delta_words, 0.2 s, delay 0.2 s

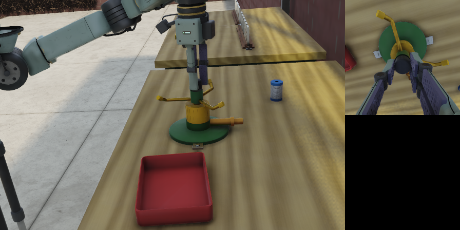R 31 296 851, 0 100 0, 35 0 94, 26. Base. Camera 431, -3 41 91, 100 8 0

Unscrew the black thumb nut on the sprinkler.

R right 0 ccw 51 close 10 B500500500
